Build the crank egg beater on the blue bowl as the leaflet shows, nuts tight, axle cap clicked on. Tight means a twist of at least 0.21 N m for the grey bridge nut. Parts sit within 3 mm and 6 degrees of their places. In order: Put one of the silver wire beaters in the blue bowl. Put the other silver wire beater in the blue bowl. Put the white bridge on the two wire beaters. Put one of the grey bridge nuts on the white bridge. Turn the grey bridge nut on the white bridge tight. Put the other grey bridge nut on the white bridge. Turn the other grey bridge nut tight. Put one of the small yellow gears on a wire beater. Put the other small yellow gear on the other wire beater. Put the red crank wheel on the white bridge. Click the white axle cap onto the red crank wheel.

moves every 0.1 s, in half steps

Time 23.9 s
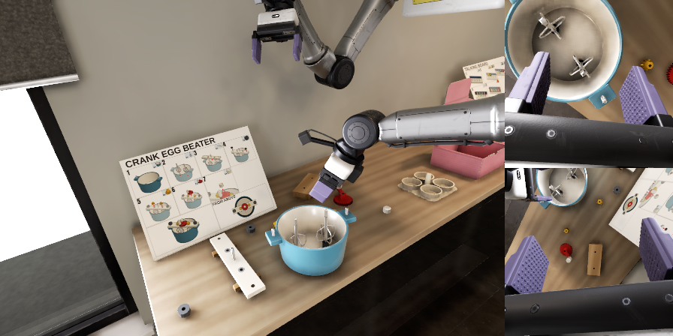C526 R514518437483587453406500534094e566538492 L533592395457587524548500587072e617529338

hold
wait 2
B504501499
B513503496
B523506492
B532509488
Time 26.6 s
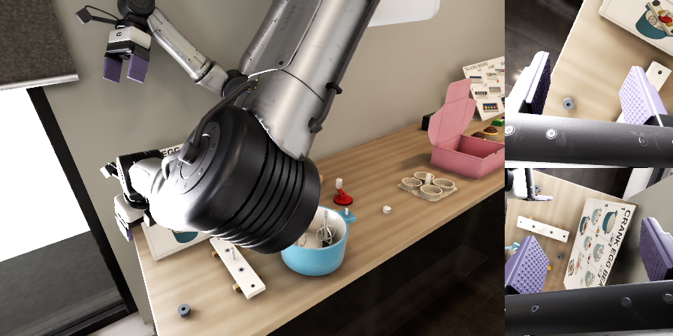C526 R420518421472587459418501557094e485538461 L429592375464587534569500572072e495529299

hold
hold
hold
L502502500
L510506503500502500500
L527516506500504500500
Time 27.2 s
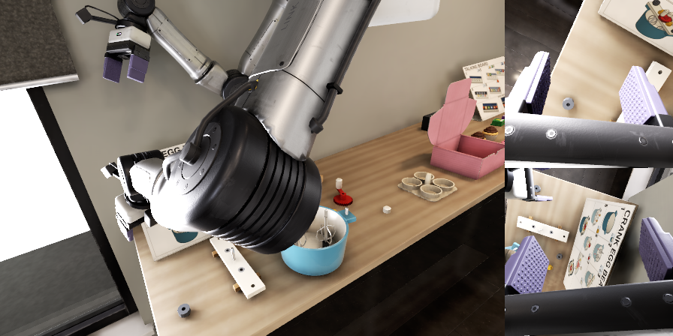C526 R420518421472587459418500557094e485538461 L429592376464587535570500572072e495529299

L552532511498510498500
L575546515498514498500
L592556519498518498500
L602562519498520498500
L604564521498520498500
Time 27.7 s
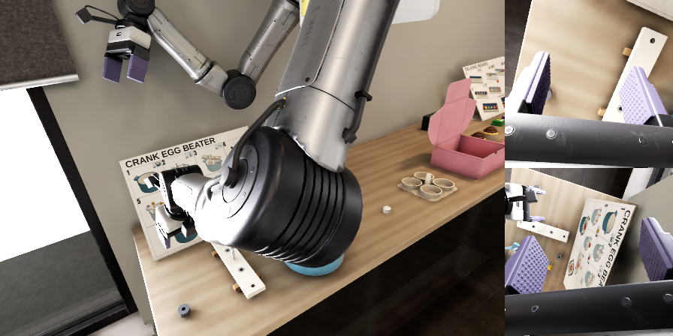C526 R420518421472587459418501557094e485538461 L449605379470588537579500562072e504534298

L602562521497518496500e539522504
L596558520497518496500e533520507
L583550516498516498500e531518508
L560538511498512500500
L537524507
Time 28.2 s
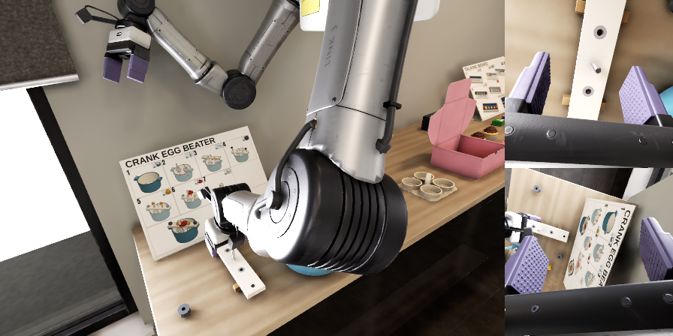C526 R420518421472587459418501557094e485538461 L472619384477589539587500549072e513540300

L516510502500502498500
hold
hold
hold
L499512504
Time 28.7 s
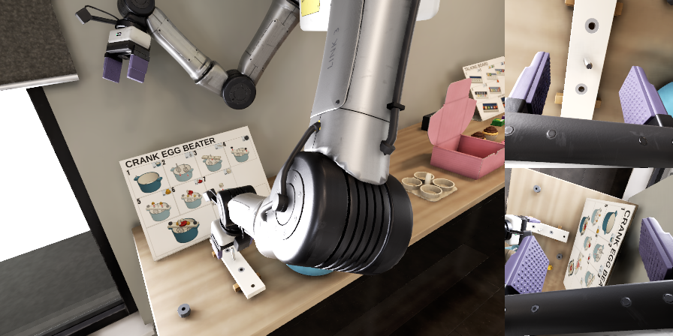C526 R420518421472587459418501557094e485538461 L474620384479589539587500549072e514540300

L495526507500502500500
L492544515
L490556516
L492552515
L495538509
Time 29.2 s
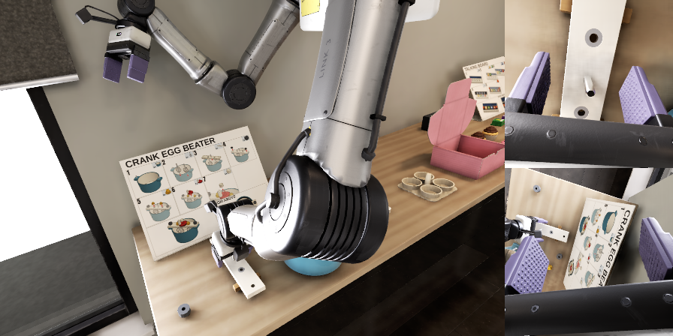C526 R420518421472587459418500557094e485538461 L473631387479589539588499548072e513545308

L496528503500500502500
L500522500
L502514500
hold
hold
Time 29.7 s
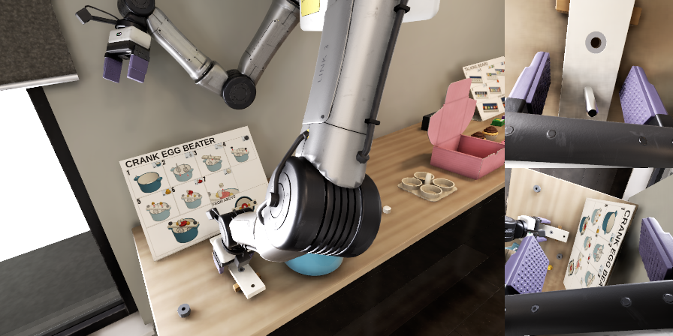C526 R420518421472587459418501557094e485538461 L472636388478589540588500548072e513546312

L498498500500500500460
L500500500500500500460
L500500500500500500460
hold
hold
L498500500500500500460
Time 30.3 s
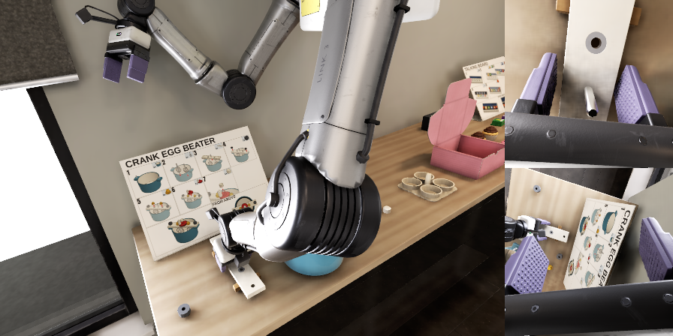C526 R420518421472587459418501557094e485538461 L472636388478589540588500548055e513546312

L500500500500500500460
L500500500500500500460
L500500500500500500490
L500500500500500500490
L500500500500500500490
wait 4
L500488500500502500500
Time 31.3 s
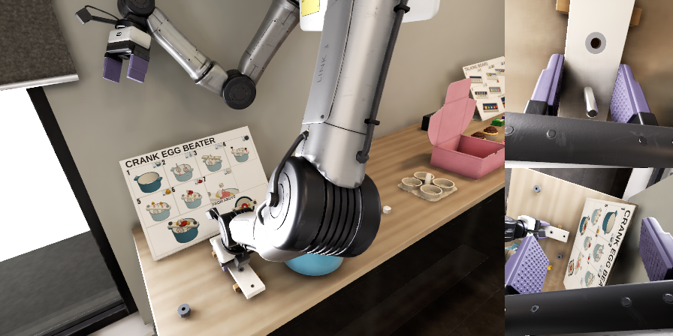C526 R420518421472587459418501557094e485538461 L472636388478589540588500548048e513546312

L500474500500508500500e483486482
L502452502500522500500e463470469
L508434501500538500500
L518420501500552500500
L530414500500560498500
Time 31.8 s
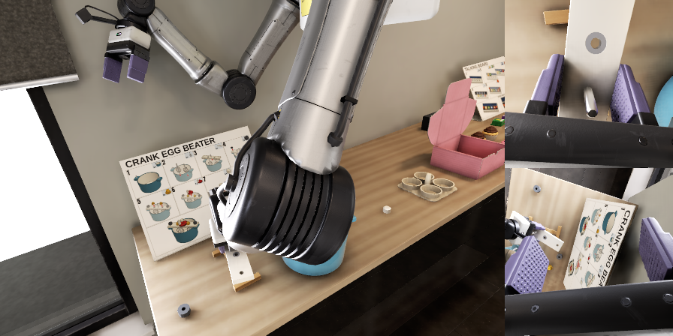C526 R420518421472587459418501557094e485538461 L475620388491589544598501519048e504538303

L544414498500562498500
L556420498500562498500
L572432497500564498500e456448478
L582442496500564498500e461458485
L588454495500562498500e471470494
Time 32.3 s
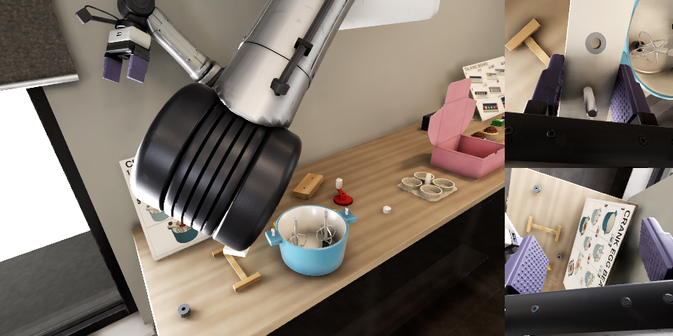C526 R420518421472587459418500557094e485538461 L492602387516590541593500463048e491524296

L596464494500562498500e476482503
L598474496502564500500e477490511
L600480495502564500500e479498519
L600486493500562498500e480506529
L598494492498562498500e481514537
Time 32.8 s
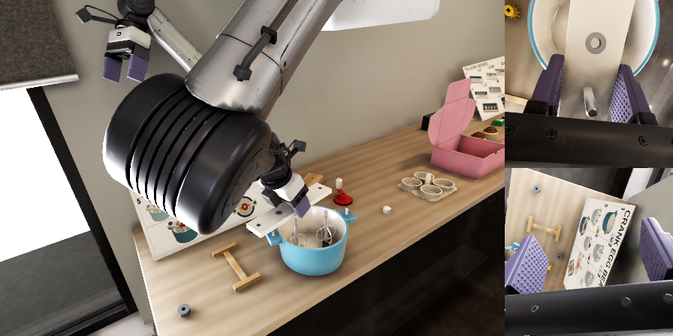C526 R420518421472587459418501557094e485538461 L518596385536589526558500419048e486522299

L586508493500556500500e482520543
L568522496500548500500e487522546
L540526496500534498500
L516522498500522498500
L504512497500510500500
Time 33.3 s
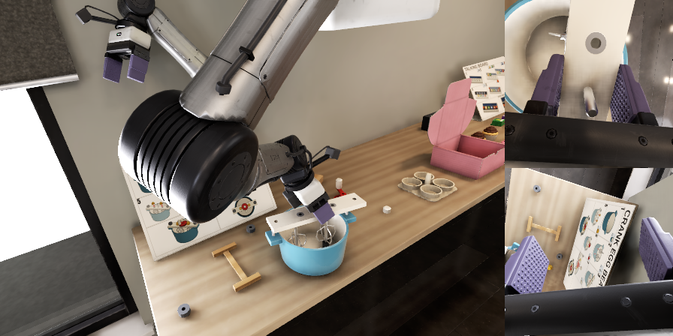C526 R420518421472587459418501557094e485538461 L531602384544589513528500404048e483526309

hold
hold
hold
L497502508
L494504517
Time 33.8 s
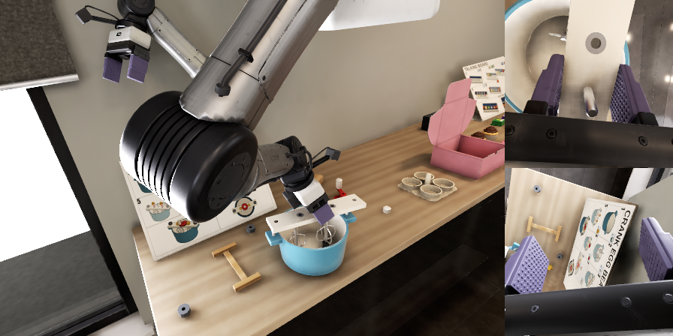C526 R420518421472587459418501557094e485538461 L530602385543589513528500404048e483526310

L490508530
L489512536
L492514527
L496514515
L499508504
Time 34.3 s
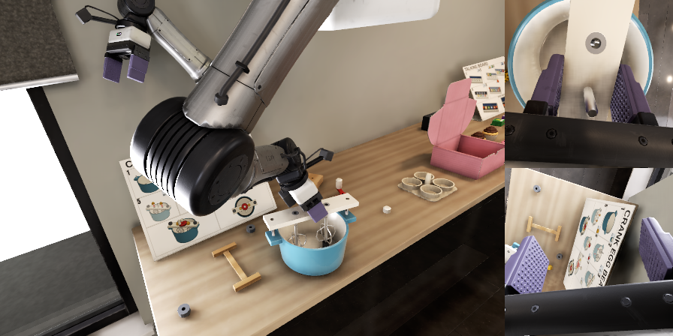C526 R420518421472587459418501557094e485538461 L529605391543589512528500404048e482529316

hold
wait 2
L500500500
L500504500
L500508500
L500510500
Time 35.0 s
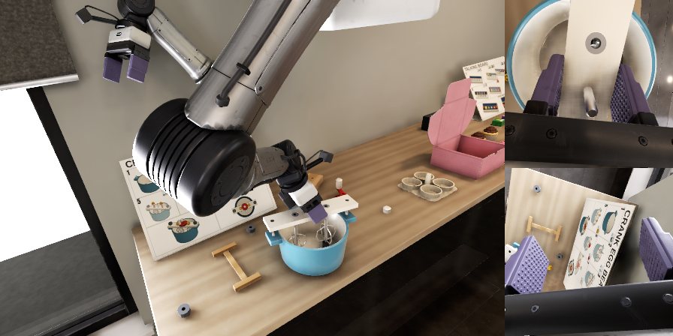C526 R420518421472587459418501557094e485538461 L528607391543589513528500404048e482530317

L500510500
L500510500
L500510500
L498510500
L498510498
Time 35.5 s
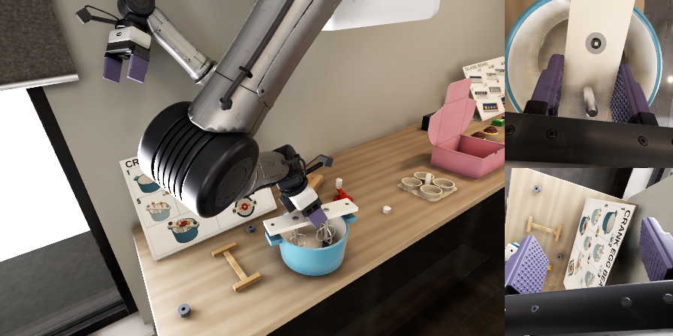C526 R420518421472587459418501557094e485538461 L528610391543589513528500404048e483531318

L500510498
L500510500
L500510500
L500510500
L500510500
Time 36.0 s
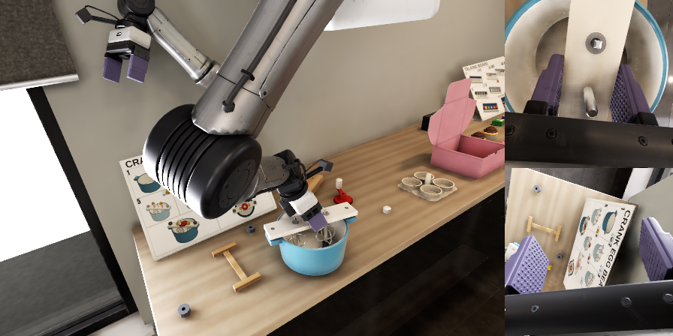C526 R420518421472587459418501557094e485538461 L528612391543589512528500404048e483532318

L500510500
L500508500
L500508500
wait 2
L500502500500500500514
hold
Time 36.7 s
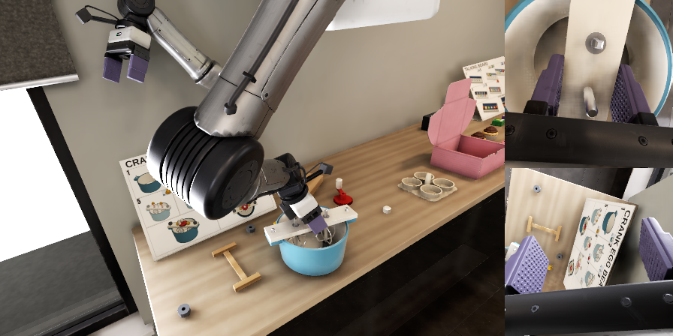C526 R420518421472587459418501557094e485538461 L528614391543589513528500404048e484532319

hold
hold
hold
hold
hold
hold
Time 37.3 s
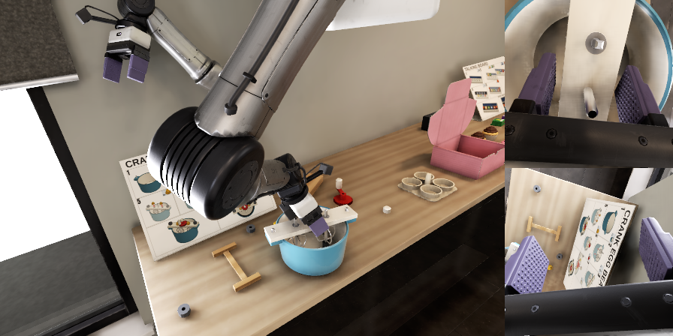C526 R420518421472587459418501557094e485538461 L528615391543589513528500404062e484533319

L500484500
L498468500500498500486
L494452499500490500500
L489442496498480500500
L467438485498466502500
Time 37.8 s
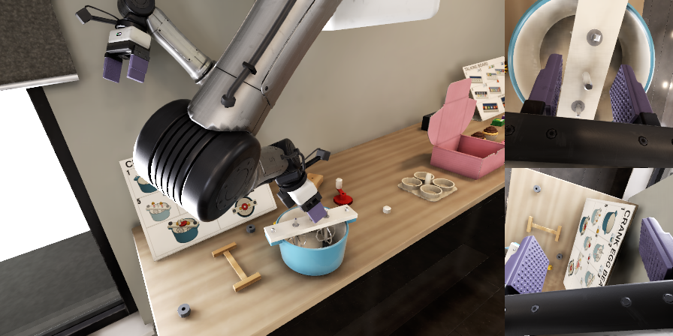C526 R420518421472587459418501557094e485538461 L527603391541590516537500407047e483529314

L442442474499456504500
L413462460498448502500e510450420
L394484451498444502500e515448421
L385504446498440502500e522456430
L387514446498440502500e526466442
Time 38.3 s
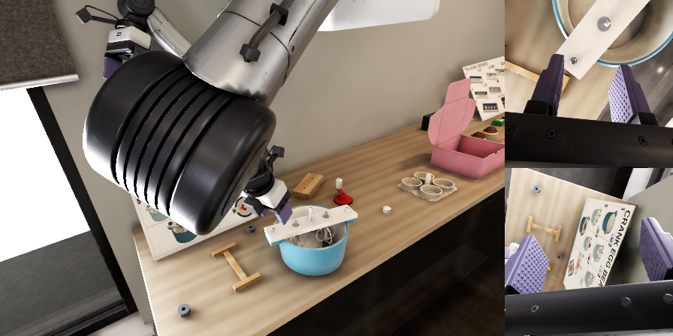C526 R420518421472587459418501557094e485538461 L501597379527591532578500437048e487518294

L387524446496440503500e524476458
L385530446496440503500e520484471
L387534446496440503500
L391538445496442503500
L393544447496442501500
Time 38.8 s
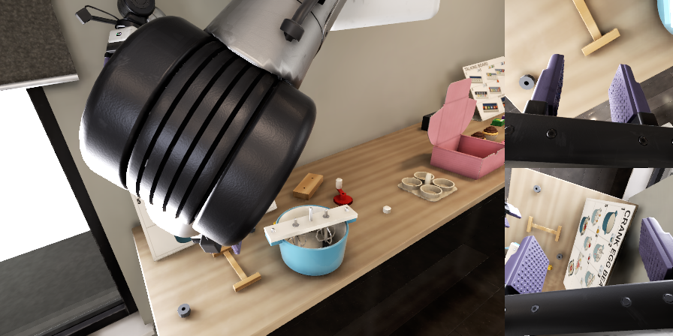C526 R420518421472587459418501557094e485538461 L471606365506592538599500486048e492514287

L395552449496440501500
L400562452494440501500
L413572456494442501500
L433578467496448501500e498542541
L456576476498456500500e498542545
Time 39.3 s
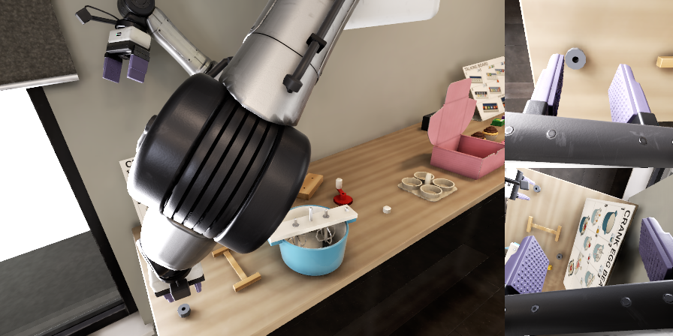C526 R420518421472587459418500557094e485538461 L449624354488594533593499537048e492522293

L476558489498470500500
L492538497498482500500
L500520500498492500500
L502508500
hold
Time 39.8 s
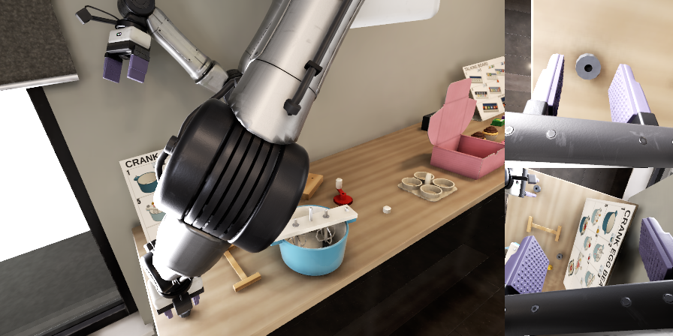C526 R420518421472587459418501557094e485538461 L446631353484594530588500548048e493527299

hold
hold
hold
L502500502
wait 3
L500502498491500495500
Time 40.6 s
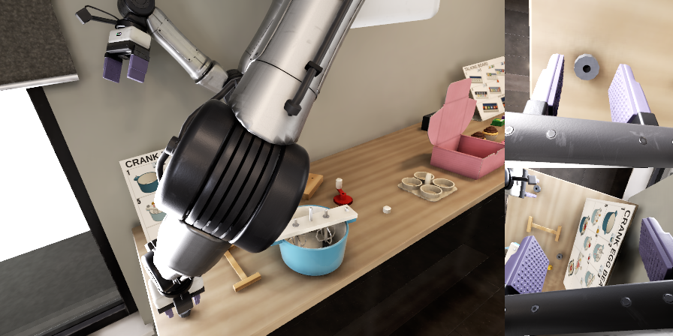C526 R420518421472587459418501557094e485538461 L447631353484594530588500548048e493528299

L502506498480500489500
L502512498465500481500
L501516496456500476500
L498518500465500483500
L497522505482500490500
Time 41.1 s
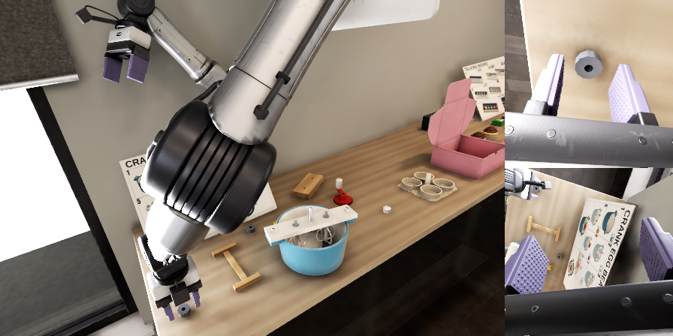C526 R420518421472587459418500557094e485538461 L447634353498600503588500548048e487529309

L500526502493500495500
L500524502498500498460
L500514502500500500460
L500504500500500500460
L500500498500500500460
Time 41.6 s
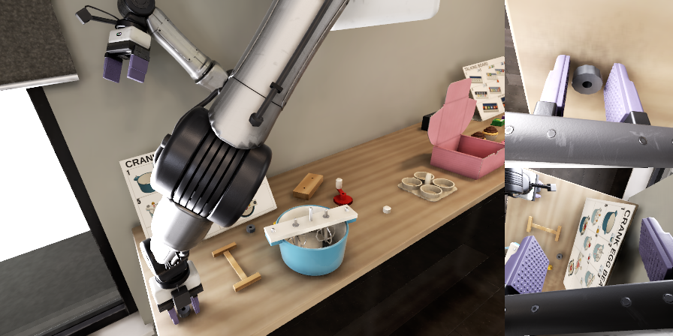C526 R420518421472587459418501557094e485538461 L447639353500600500588500548033e486532314

L500500500500500500467
L500500500
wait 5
L498500498
hold
hold
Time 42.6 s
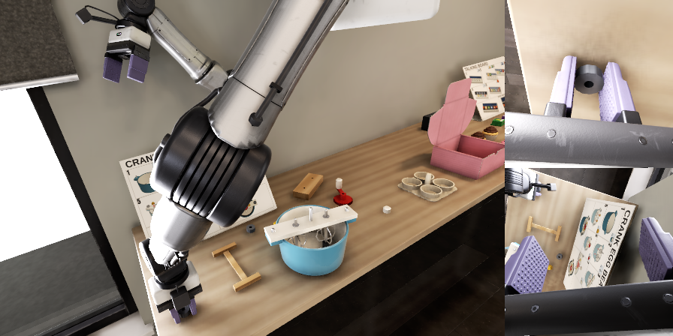C526 R420518421472587459418501557094e485538461 L447639353500600500588500548026e486532314

hold
L500488502
L501470504
L500442512
L501418522
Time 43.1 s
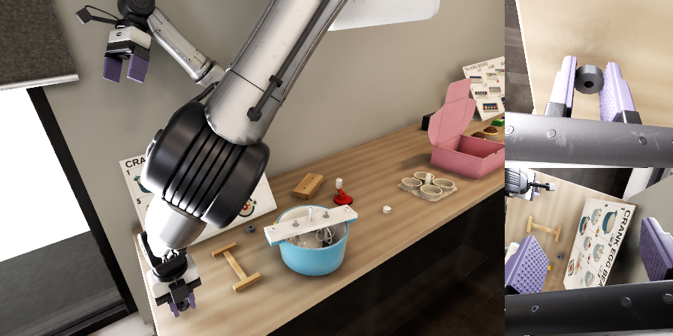C526 R420518421472587459418501557094e485538461 L447632354500600500588500548026e485529310

L499400535
L500392540500500500500
L500388544
L500388544e473456482
L500398540
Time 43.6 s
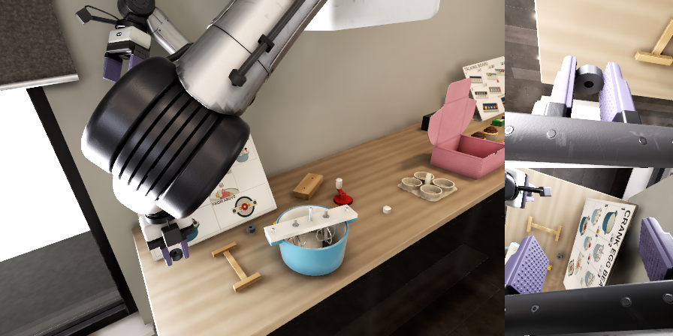C526 R420518421472587459418501557094e485538461 L447604364499600500588501548026e481518301

L499410536
L502436526
L500460516
L501482508
hold
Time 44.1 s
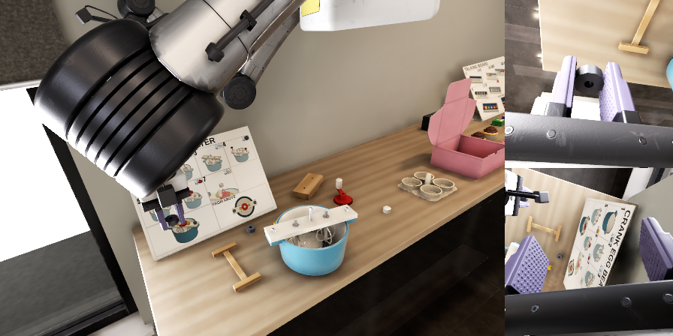C526 R420518421472587459418501557094e485538461 L447589370500600500588500548026e477512300

hold
hold
B497499502
B491495509
B483490518
B473485528
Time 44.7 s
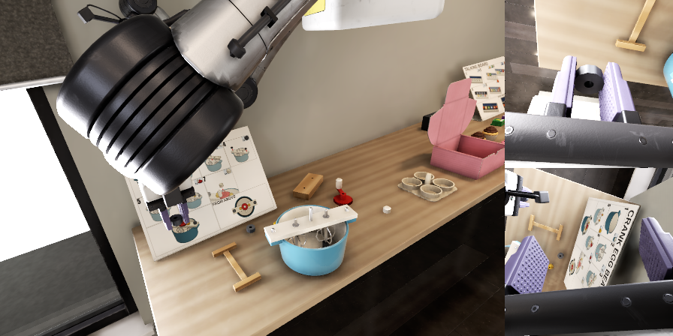C526 R423518419473587458416500555094e487538461 L451589370500600500587500550026e483512300

B463480536
B455477544
B448476550
B442475555
B438476558
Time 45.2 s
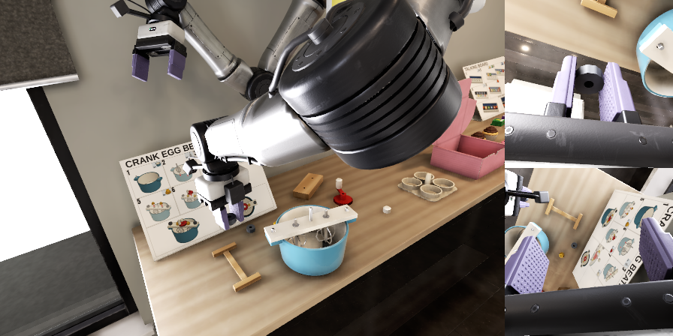C526 R447518410480587454408501540094e503538462 L483589366500600500577500564026e526512303

B436479559
B435482559
B436484557
B440488553
B446492548
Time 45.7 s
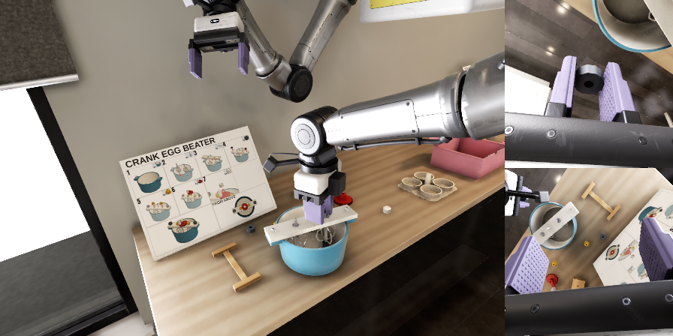C526 R484519400490587451402501520094e528538462 L529589364500600500562500579026e584512311

B453495543
B462497535
B472499526
B483500516
B493500507
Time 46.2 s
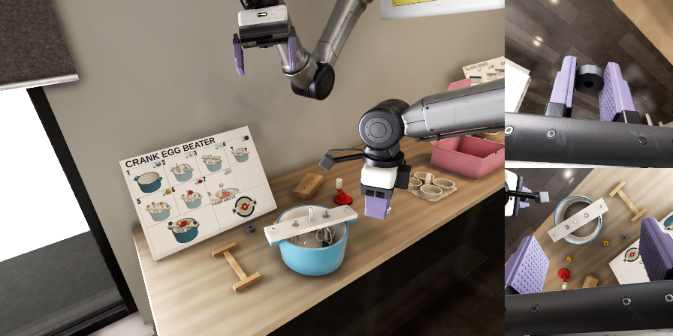C526 R506519394496587450400501509094e542538461 L555589364500600500552500585026e615512318

hold
hold
hold
hold
L500500500
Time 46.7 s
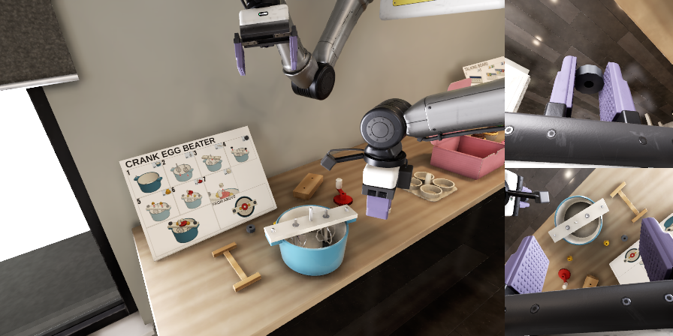C526 R506518394496587450400501508094e542538461 L555589363500600500552500585026e615512318

hold
hold
R500504500 L500504500
R500516500e500516500 L500516500e500516500
R500534500e500534500 L500534500e500534500
R500548500e502546502 L502548502e500546500
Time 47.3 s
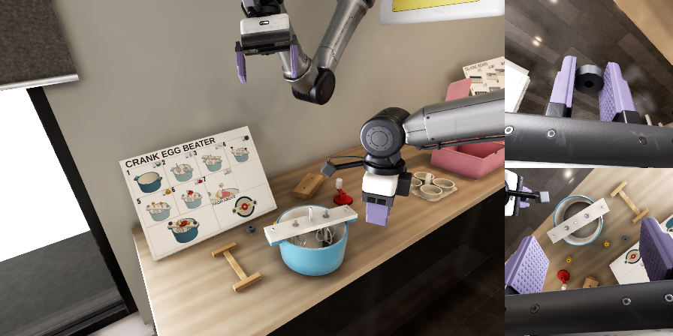C526 R506524394496587450400501508094e542542461 L555594363500600500552500585026e616516318

R500554500e505548503 L500554500e501548504
R500550500e503546504 L500550500e500546502
R500544502e500542500 L500542500e500542500
R500538500e498540498 L500538500e500540498
R500532500e495538497 L500532500e500538498
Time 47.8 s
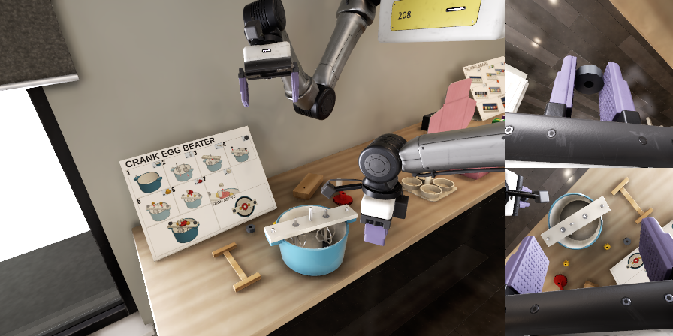C526 R506536394496587450400501508094e543554462 L555606363500600500552500585026e616528318

R500518500e493526495 L500520500e499528496
hold
hold
hold
L500502502
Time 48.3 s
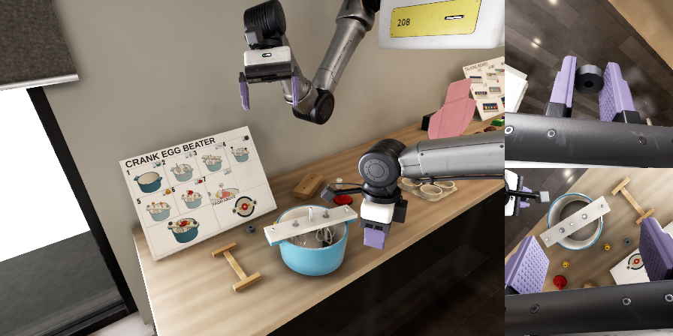C526 R506537394496587450400501508094e542557461 L555608363500600500552500585026e616531318

hold
R501506506500502500500 L496498503500494500500
R502516516500504500500 L488498504500486500500
R507532537500510500500 L475496510500468500500
R511548559500514500500 L462492516500448500500
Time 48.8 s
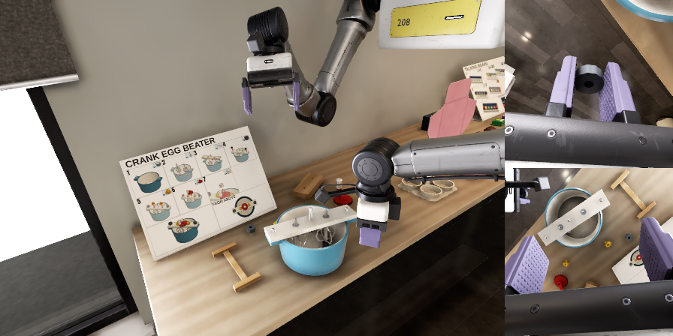C526 R507542399494587450401501513094e544560464 L551607365500600500537500593026e614532319

R516564579500518500500 L449488524500432500500
R517574590500522500500 L439488527500420500500
R518578594500524500500e571550597 L433488528500412500500
R518578594500524500500e575542600 L431486528500410500500
R517574590502524500500e576532594 L431486526500410500500
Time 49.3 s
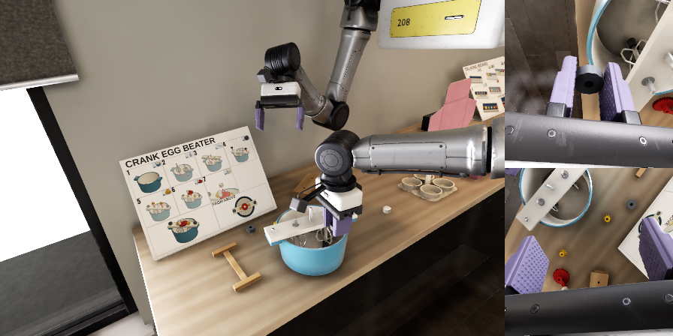C526 R512561423483586452406500533094e562573487 L534603372500600501462500592026e604539329

R516568583502522500500 L431486526498410500500
R511552563500516500500 L433486526498410500500
R508534541500510500500e549508531 L431484528500410502500
R503518522e533504507 L431486526500408502500
R501508508500502500500e516502498 L431488526498408500500
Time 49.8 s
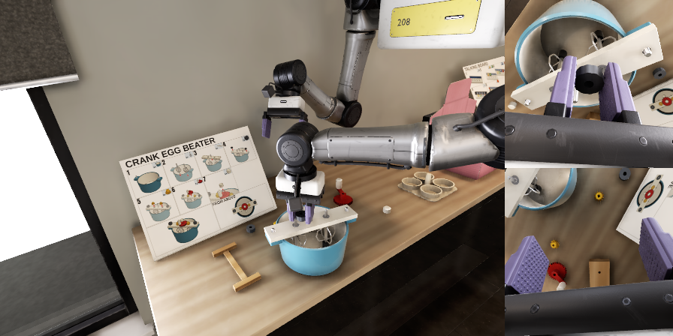C526 R515572436479587455410500543094e577577500 L516600379500600500406500533026e592542344

L431494528498410500500
L429498529500410502500
L439510523500416502500
L452522519500426500500
L469526513498444500500
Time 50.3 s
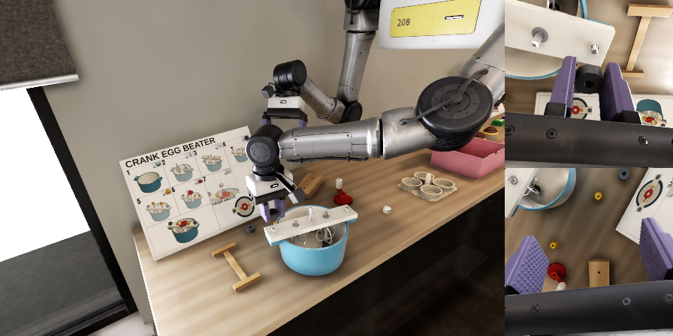C526 R514572436478587455410500544094e577577500 L501602386500600501408500460026e579542363

L485522506498462500500
L496514499500480502500
L500506498500492502500
hold
hold
hold
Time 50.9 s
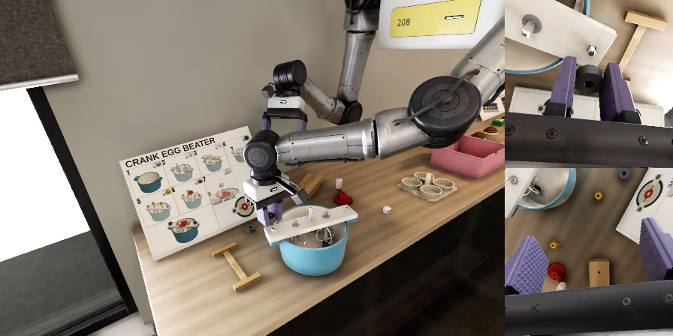C526 R514572436478587455410500544094e577577500 L500605386499600500414499448026e578542366

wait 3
L500502498
L501504496
L503506493
L503508493
L503510493
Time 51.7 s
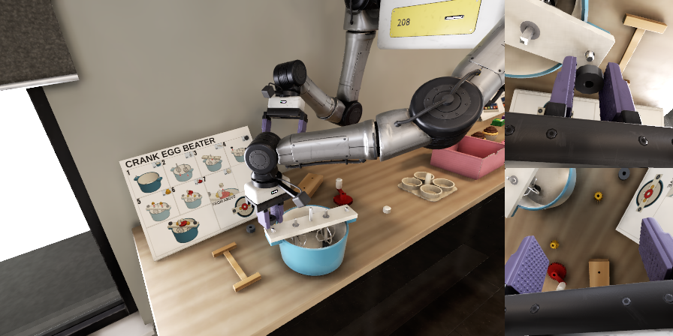C526 R514572436478587455410500544094e577577500 L500606385499600500414499448026e578542366

L503510495
L505508493
L503508493500500498500
L501508496
L500508500
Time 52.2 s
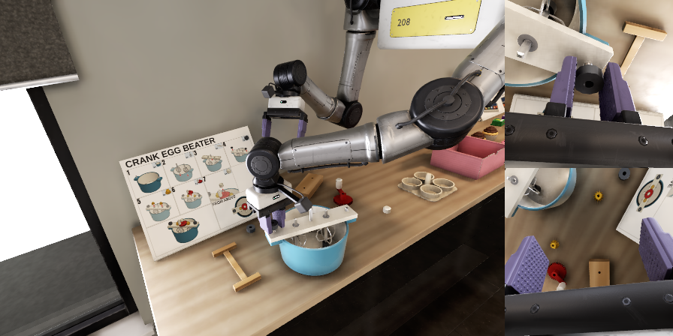C526 R514572436478587455410500544094e577577500 L501608383500600500414500448026e578543366

L500506500
L500506500
L500506500
hold
L500500500
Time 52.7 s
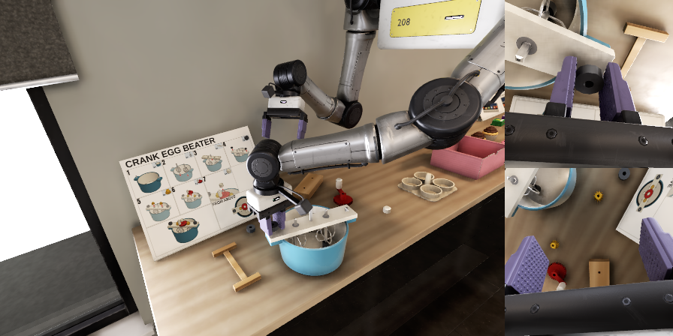C526 R514572436478587455410500544094e577577500 L501609383500600500414500448026e578543367

hold
hold
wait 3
L500500500500534500500
L500502500500572500500
L500502500500598500500
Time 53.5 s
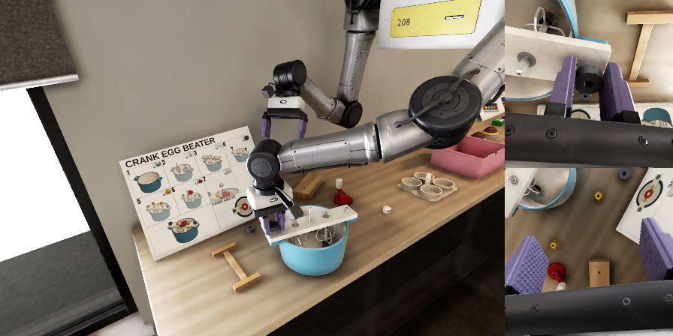C526 R514572436478587455410500544094e577577500 L501609383500600500402500480026e578542366

L500502500500612500500
L500502500500618500500
L500500500500622500500
L500500500500622500500
L500500500500622500500
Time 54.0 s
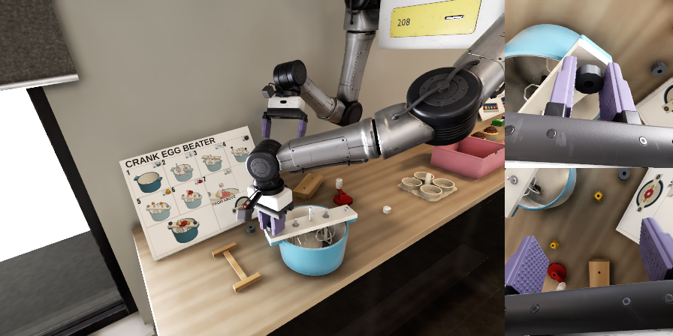C526 R514572436478587455410500544094e577577500 L501609383500600500437500578026e576538363

L500500500500620500500
L500500500500620500500
L500500500500620500500
L500500500500622500500
L500500500500622500500
